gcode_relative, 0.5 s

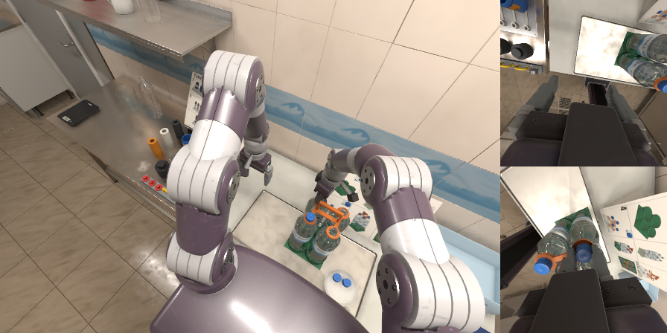R 489 40 312, 0 -1 -100, 97 -23 0, 31. L 400 279 378, 1 0 -100, -1 -100 0, 94. Base. Camera 4 41 1062, 49 32 -81, 55 -84 0

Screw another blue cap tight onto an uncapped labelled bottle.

T1 G91 G1 X0.3 Y-0.4 Z-0.5 A0.4 B-0.2 C-63.1 S0.1
T2 G91 G1 X0.0 Y0.0 Z0.0 A0.0 B0.0 C0.0 S94.0
